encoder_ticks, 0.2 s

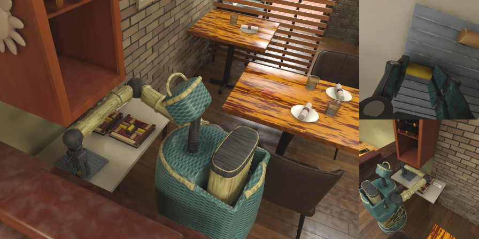R joints 98 9 90 108 -83 -89 4, 551 210 47, 0 0 -100, 100 7 0, 48. Torso joints 407. Base. Camera -338 755 1202, 40 -66 -64, -83 -55 5
3158,2155,3071,3275,1107,1038,2097,48,407,0,0,2048

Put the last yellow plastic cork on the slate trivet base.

3165,2154,3074,3273,1114,1036,2097,39,407,0,0,2048
